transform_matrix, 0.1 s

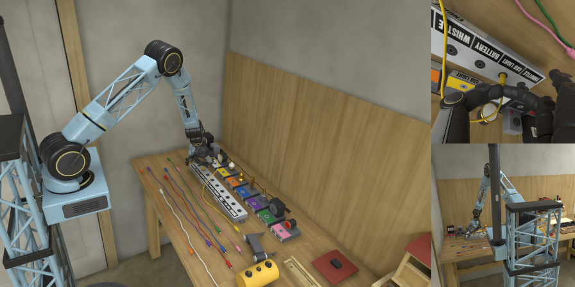R 728 287 71, 30 18 -94, -53 85 0, 0, tips 0 -11 158, 30 95 176, 0 7 161, -30 95 176. Base. Camera 112 -981 973, 42 77 -47, 89 -46 5
matrix: -0.793 -0.533 0.296 0.728 -0.500 0.846 0.183 0.287 -0.348 -0.003 -0.937 0.071; gripper: 0.000; thumb: 0.000 -0.011 0.158; index: 0.030 0.095 0.176; middle: 0.000 0.007 0.161; ring: -0.030 0.095 0.176
base: 0.000 0.000 0.000

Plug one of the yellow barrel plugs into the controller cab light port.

matrix: -0.796 -0.532 0.288 0.728 -0.501 0.847 0.179 0.287 -0.339 -0.002 -0.941 0.065; thumb: 0.000 0.014 0.139; middle: 0.000 -0.031 0.127
